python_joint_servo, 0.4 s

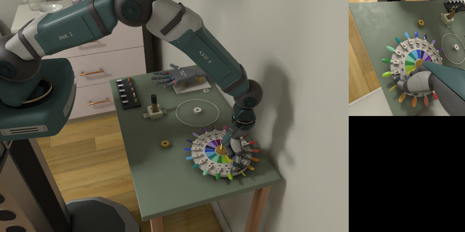R joints 11 60 77 43 -133, 638 -147 839, 32 -51 -80, -43 67 -60, 0, tips 50 50 115, 20 47 121, 5 33 82. Torso joints 687. Base. Camera 374 -697 1517, 9 76 -64, 99 -13 -2
arm.servo_j([0.191, 1.050, 1.338, 0.753, -2.329])
arm.gripper.move(0.000)
arm.move_thumb(0.050, 0.050, 0.115)
arm.move_index(0.020, 0.047, 0.121)
arm.move_middle(0.005, 0.033, 0.082)
torso.move(0.687)
base.move(0.000, 0.000, 0.000)

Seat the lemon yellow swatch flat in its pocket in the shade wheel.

arm.servo_j([0.192, 1.054, 1.335, 0.751, -2.330])
arm.move_thumb(0.050, 0.049, 0.115)
arm.move_middle(0.005, 0.034, 0.082)
